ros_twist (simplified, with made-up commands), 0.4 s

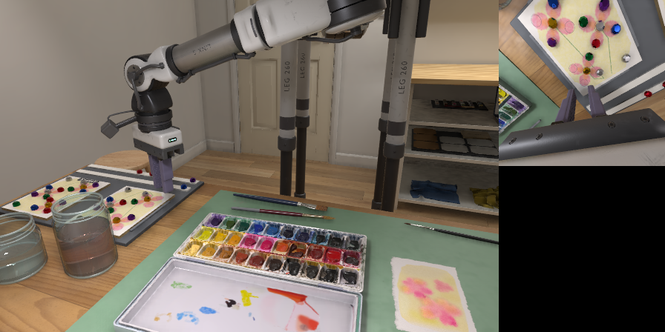R 593 -323 46, 0 0 -100, -48 -88 0, 24. Base. Camera 1180 48 350, -88 -28 -37, -29 96 -3

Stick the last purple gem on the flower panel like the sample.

twist: {linear: {x: -0.190, y: 0.041, z: -0.014}, angular: {x: 0.00, y: 0.00, z: 0.00}}
gripper: {position: 0.023}
cmd_vel: {linear: {x: 0.000, y: 0.000}, angular: {z: 0.000}}
